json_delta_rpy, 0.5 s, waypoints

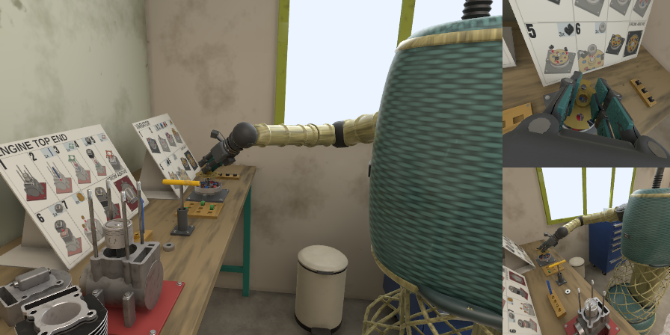R 794 -287 123, 77 -24 -59, -30 -95 0, 27. Base. Camera 164 753 422, 39 -89 -24, -92 -40 2

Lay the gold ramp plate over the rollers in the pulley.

{"arm": {"position": {"x": 1.0, "y": -0.2, "z": -6.6}, "rotation": {"roll": -0.4, "pitch": 0.3, "yaw": -0.5}, "grip": 0.15}}
